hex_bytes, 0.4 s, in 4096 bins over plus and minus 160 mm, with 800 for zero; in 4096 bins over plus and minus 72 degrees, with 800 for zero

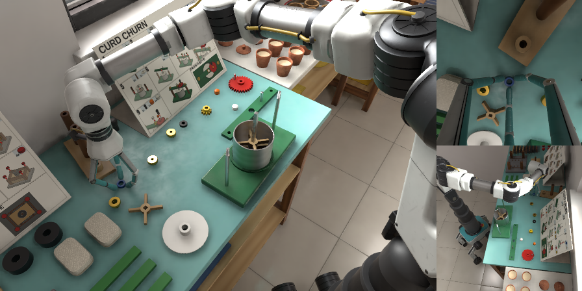R -267 743 499, 0 100 0, 73 -1 68, 27, tips 0 -19 200, 18 10 199, -18 10 199. Base. Camera 1556, 0 76 65, 100 0 0

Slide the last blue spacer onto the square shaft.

800800800800800800F878008658007BA7E08018487DE800800800800
